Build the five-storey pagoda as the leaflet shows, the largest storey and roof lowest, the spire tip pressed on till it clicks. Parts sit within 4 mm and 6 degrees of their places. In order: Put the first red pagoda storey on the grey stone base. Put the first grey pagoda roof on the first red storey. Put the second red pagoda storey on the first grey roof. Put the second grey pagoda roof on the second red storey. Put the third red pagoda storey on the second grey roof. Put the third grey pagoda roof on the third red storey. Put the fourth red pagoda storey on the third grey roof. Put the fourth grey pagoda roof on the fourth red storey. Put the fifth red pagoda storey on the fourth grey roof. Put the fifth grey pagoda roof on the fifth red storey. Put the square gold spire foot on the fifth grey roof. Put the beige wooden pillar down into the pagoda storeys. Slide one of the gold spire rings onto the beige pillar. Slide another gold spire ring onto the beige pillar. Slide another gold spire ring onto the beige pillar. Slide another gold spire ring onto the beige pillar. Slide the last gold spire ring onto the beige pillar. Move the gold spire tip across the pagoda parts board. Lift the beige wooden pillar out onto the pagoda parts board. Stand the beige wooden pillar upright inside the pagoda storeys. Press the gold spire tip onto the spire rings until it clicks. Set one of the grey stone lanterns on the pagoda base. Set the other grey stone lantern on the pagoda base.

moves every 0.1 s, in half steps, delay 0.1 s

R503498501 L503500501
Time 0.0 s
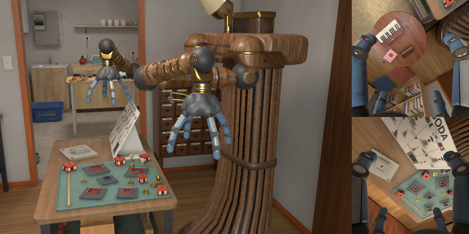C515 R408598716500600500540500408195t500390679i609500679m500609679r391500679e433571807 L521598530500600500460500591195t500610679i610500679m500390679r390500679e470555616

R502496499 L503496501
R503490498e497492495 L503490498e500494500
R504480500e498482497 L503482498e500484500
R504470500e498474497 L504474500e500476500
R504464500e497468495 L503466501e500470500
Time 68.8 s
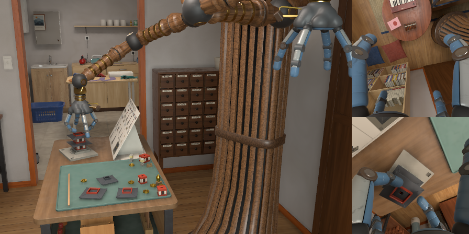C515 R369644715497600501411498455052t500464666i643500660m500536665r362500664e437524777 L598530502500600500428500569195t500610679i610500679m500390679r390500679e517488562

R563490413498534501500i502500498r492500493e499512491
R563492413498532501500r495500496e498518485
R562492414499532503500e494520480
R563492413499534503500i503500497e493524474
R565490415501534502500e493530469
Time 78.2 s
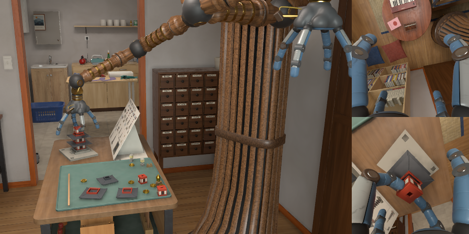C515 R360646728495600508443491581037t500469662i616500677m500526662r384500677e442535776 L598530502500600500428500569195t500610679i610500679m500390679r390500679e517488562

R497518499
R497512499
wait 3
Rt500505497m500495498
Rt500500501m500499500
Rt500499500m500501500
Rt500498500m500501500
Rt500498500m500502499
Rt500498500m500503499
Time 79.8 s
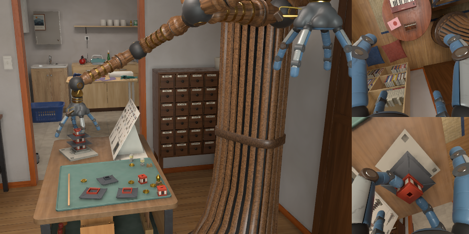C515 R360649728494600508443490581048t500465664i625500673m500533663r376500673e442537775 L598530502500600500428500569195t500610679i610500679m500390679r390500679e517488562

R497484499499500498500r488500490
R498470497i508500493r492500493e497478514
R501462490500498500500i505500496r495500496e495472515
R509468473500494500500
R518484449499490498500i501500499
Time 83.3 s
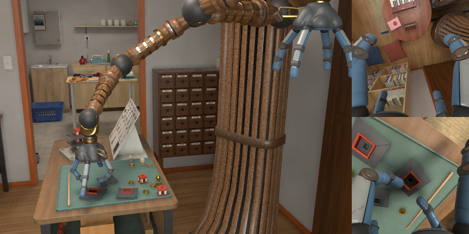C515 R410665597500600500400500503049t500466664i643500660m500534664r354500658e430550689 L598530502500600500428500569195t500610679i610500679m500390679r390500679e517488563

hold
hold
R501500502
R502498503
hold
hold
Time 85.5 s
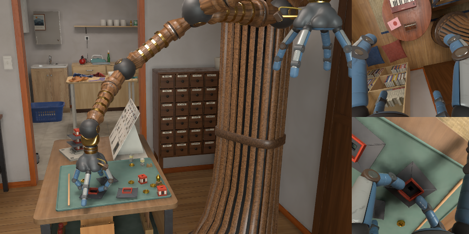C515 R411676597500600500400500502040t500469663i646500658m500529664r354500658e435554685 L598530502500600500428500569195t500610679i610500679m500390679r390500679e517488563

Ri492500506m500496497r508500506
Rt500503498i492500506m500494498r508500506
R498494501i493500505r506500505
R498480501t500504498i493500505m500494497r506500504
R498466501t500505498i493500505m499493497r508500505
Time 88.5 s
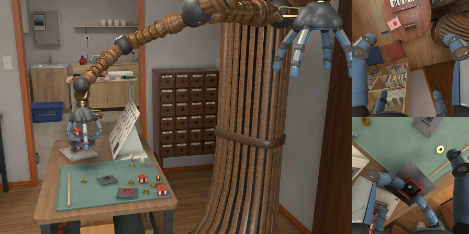C515 R385641667500600500405500468039t500469663i615500677m501527664r384500677e425529752 L598530502500600500428500569195t500610679i610500679m500390679r390500679e517488562

R456486599500486500500e517470558
R457490598500486500500e516470551
R457490600502486499500
R457494600502486499500
R456496599502486499500
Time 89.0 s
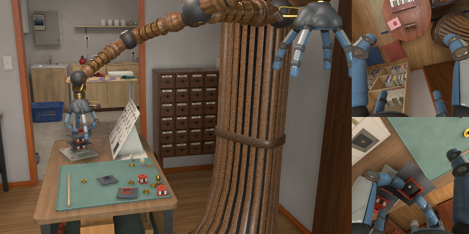C515 R374637695500600500411500455039t500469663i615500677m501527664r384500677e430522768 L598530502500600500428500569195t500610679i610500679m500390679r390500679e517488562

R456496596500486500500e518482536
R458496590500488500500m497490493e515480531
R462500583503490501500e512486523
R468502570503490501500e512492519
R474508556500492500500e507496512
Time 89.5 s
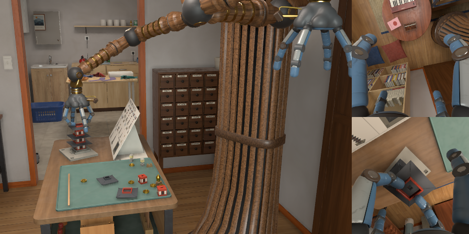C515 R363636720500600500417500444039t500468664i615500677m500527663r384500677e434518777 L598530502500600500428500569195t500610679i610500679m500390679r390500679e517488562

R479512542500494500500
R485516526
R491516513
R495512503
hold
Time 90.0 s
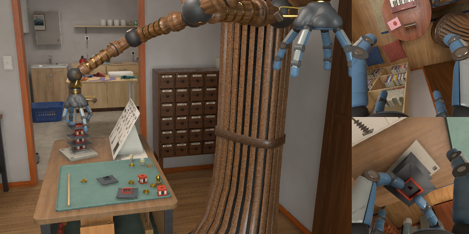C515 R360638728500600500419500441039t500468664i615500677m500527663r384500677e436519778 L598530502500600500428500569195t500610679i610500679m500390679r390500679e517488562

hold
hold
hold
R497504499500498500500
R494504499
hold
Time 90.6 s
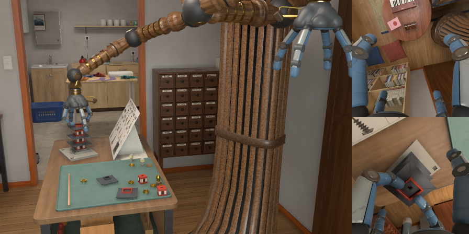C515 R360638728500600500420500440039t500468664i615500677m500527663r384500677e436519778 L598530502500600500428500569195t500610679i610500679m500390679r390500679e517488562

R497504499
hold
R497504499
hold
R496506498499498498500m499490494
R496508498498496497500
R496512498
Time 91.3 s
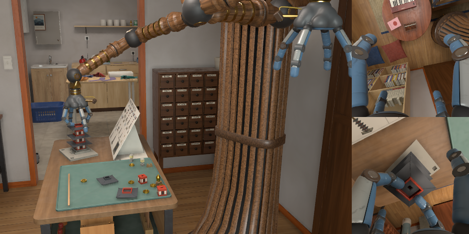C515 R360639727500600500420500440039t500468664i615500677m500527663r384500677e436520777 L598530502500600500428500569195t500610679i610500679m500390679r390500679e517488562

R496516500
R496514500
R496512500
hold
hold
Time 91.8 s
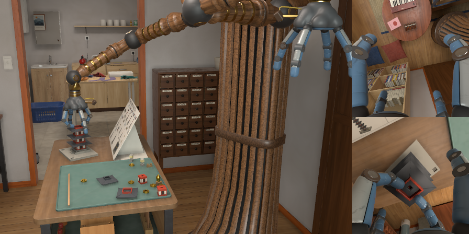C515 R359641727501600499421500439039t500468663i615500677m500527663r384500677e435522776 L598530502500600500428500569195t500610679i610500679m500390679r390500679e517488562

hold
Rt500503499m499495497
Rt500500501m500499500
Rt500499500m500501500
Rt500498500m500502500
Rt500497500m500503500
R498506501t500497502m500504500
Rt500498501i506500497m500505500r494500497
Rt500501499i517500491r484500491
R497496499i520500489r483500490
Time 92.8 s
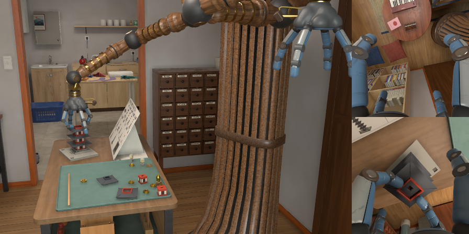C515 R359642727501600499421500439047t500465665i617500677m500531663r383500676e435522776 L598530502500600500428500569195t500610679i610500679m500390679r390500679e517488562

R497484499i518500489r484500490
R507478493500496500500i512500491r488500492
R523478481502490499500i506500495r490500493
R544480465502484499500i505500496r492500494e503472517
R563482453502476499500i505500496r495500495e506470520
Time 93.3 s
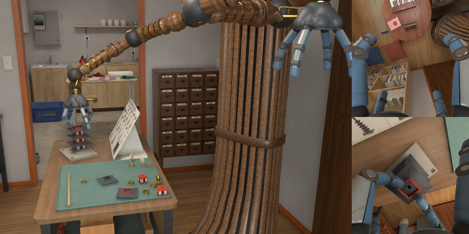C515 R362637725501600500423501436047t500466663i640500663m500533663r360500662e436519778 L598530502500600500428500569195t500610679i610500679m500390679r390500679e517488562

R575486443502472499500i505500496e505476516
R579492434501472497500e499482506
R577498431501474497500i502500498r498500499e492488495
R575506427501476497500r499500500e490500488
R574512425501478497500i501500499e487510480
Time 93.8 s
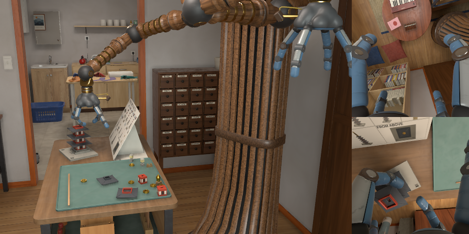C515 R383633709500600502441502419047t500466663i645500659m500533663r354500657e436513781 L598530502500600500428500569195t500610679i610500679m500390679r390500679e517488562

R573516424501480497500e482512471
R573518424501480497500e479514466
R570520423501480497500e477520460
R568522424502482499500e476522454
R570522423500482500500
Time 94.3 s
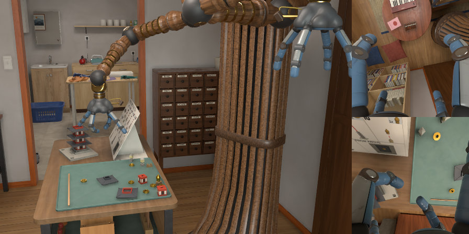C515 R404636688501600503458503409047t500466663i646500658m500533663r354500658e432517773 L598530502500600500428500569195t500610679i610500679m500390679r390500679e517488562

R569522421499482498500
R567524423501482497500
R567526423502484499500e477534429
R567526423500484500500e479532426
R567524423500484500500
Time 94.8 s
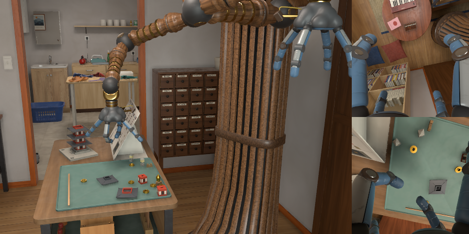C515 R423642667501600504474504404047t500466663i646500658m500533663r354500658e426526757 L598530502500600500428500569195t500610679i610500679m500390679r390500679e517488562

R567524423500484500500
R567526423502482499500
R567526423501482497500
R567524423499484498500e496536408
R567524423500484500500e500534403
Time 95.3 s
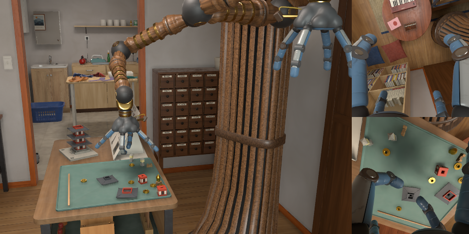C515 R442649645500600506490506401047t500466663i646500658m500533663r354500658e423537735 L598530502500600500428500569195t500610679i610500679m500390679r390500679e517488563

R569524421500484500500e507536401
R567524423500484500500e514534402
R568524424500482500500e519534403
R568524424500482500500e524532402
R566524425498484501500e528528402
